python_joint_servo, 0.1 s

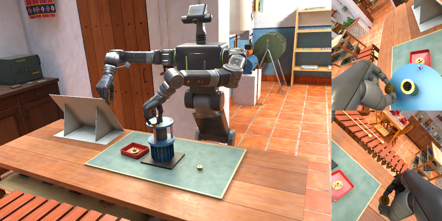R joints 101 62 -94 99 77 -62 33, 534 -310 1114, 0 0 -100, 99 15 0, 10, tips 15 28 124, 15 61 125, 7 45 62, -10 43 56, -22 42 50. L joints 84 12 -73 52 92 -66 -28, 615 2 1069, -1 0 -100, -44 90 1, 12, tips 18 -28 125, 16 -66 125, 6 -44 64, -10 -41 58, -22 -40 52. Torso joints 375. Base. Camera 1573 611 1519, -82 -47 -33, -47 88 -7
right.servo_j([1.761, 1.087, -1.645, 1.734, 1.342, -1.085, 0.568])
right.gripper.move(0.010)
right.move_thumb(0.015, 0.028, 0.124)
right.move_index(0.015, 0.061, 0.125)
right.move_middle(0.007, 0.045, 0.062)
right.move_ring(-0.010, 0.043, 0.056)
right.move_little(-0.022, 0.042, 0.050)
left.servo_j([1.464, 0.213, -1.273, 0.914, 1.608, -1.145, -0.490])
left.gripper.move(0.012)
left.move_thumb(0.018, -0.028, 0.125)
left.move_index(0.016, -0.066, 0.125)
left.move_middle(0.006, -0.044, 0.064)
left.move_ring(-0.010, -0.041, 0.058)
left.move_little(-0.022, -0.040, 0.052)
torso.move(0.375)
base.move(0.000, 0.000, 0.000)

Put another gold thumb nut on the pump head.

right.servo_j([1.759, 1.089, -1.646, 1.734, 1.341, -1.082, 0.567])
right.gripper.move(0.000)
right.move_thumb(0.016, 0.040, 0.121)
right.move_index(0.018, 0.050, 0.122)
right.move_ring(-0.011, 0.043, 0.055)
left.servo_j([1.502, 0.282, -1.402, 1.143, 1.362, -1.038, 0.135])
left.gripper.move(0.015)
left.move_thumb(0.018, -0.026, 0.123)
left.move_index(0.016, -0.069, 0.125)
left.move_middle(0.006, -0.044, 0.065)
left.move_ring(-0.010, -0.040, 0.058)
left.move_little(-0.021, -0.040, 0.052)
torso.move(0.376)
